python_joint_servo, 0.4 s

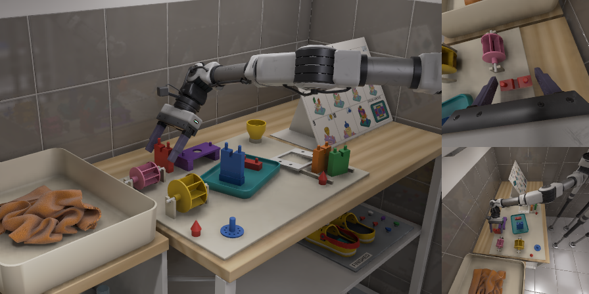R joints -39 93 113 54 114 82 -106, 902 306 59, 6 65 -76, 100 -10 0, 78. Torso joints 640. Base. Camera 27 1183 590, 57 -73 -38, -78 -62 2
arm.servo_j([-0.676, 1.617, 1.972, 0.936, 1.998, 1.426, -1.844])
arm.gripper.move(0.078)
torso.move(0.640)
base.move(0.000, 0.000, 0.000)

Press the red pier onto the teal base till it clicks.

arm.servo_j([-0.670, 1.593, 1.982, 0.910, 2.008, 1.402, -1.842])
